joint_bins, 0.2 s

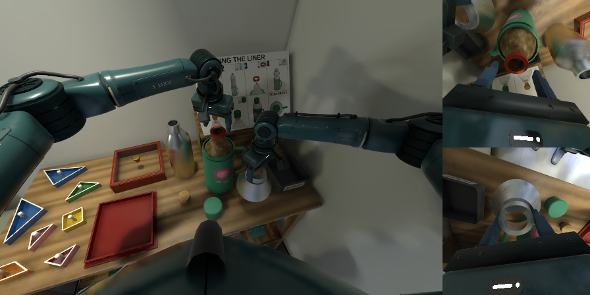R joints 79 37 -97 97 80 -79 22, 458 -151 199, 0 -1 -100, -65 76 0, 63. L joints 91 10 -89 73 -97 79 -143, 560 -19 337, 22 -12 -97, 45 89 -1, 72. Torso joints 509. Base. Camera 111 -5 679, 71 -4 -71, -6 -100 0

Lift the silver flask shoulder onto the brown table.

109 123 124 112 115 144 190 116 128 128 128 128 128 128 128 167 129 128 128 128
